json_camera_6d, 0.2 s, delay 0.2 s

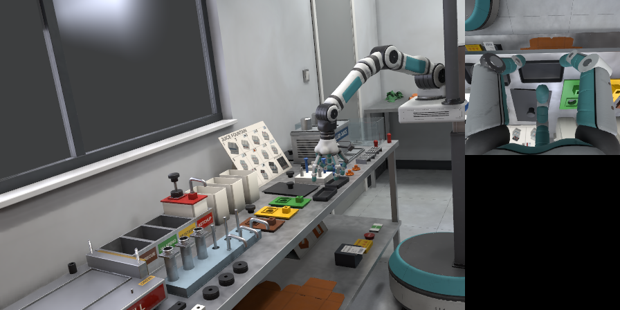R 394 75 1793, 8 96 25, -100 8 -1, 87, tips 0 -57 147, 54 -18 146, 49 68 147, 8 -11 117, -79 -26 147. Base. Camera 616, -14 -97 -21
{"arm": {"position": [0.394, 0.075, 1.793], "rotation": [0.026, 0.252, -0.967, -0.997, 0.081, -0.006], "gripper": 0.087, "thumb": [0.000, -0.057, 0.147], "index": [0.054, -0.018, 0.146], "middle": [0.049, 0.068, 0.147], "ring": [0.008, -0.011, 0.117], "little": [-0.079, -0.026, 0.147]}, "base": [0.000, 0.000, 0.000]}

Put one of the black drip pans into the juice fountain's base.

{"arm": {"position": [0.397, 0.086, 1.798], "rotation": [0.043, 0.250, -0.967, -0.996, 0.085, -0.022], "gripper": 0.090, "thumb": [0.000, -0.057, 0.147], "index": [0.054, -0.017, 0.147], "middle": [0.049, 0.068, 0.147], "ring": [0.010, -0.014, 0.114], "little": [-0.079, -0.026, 0.147]}, "base": [0.000, 0.000, 0.000]}
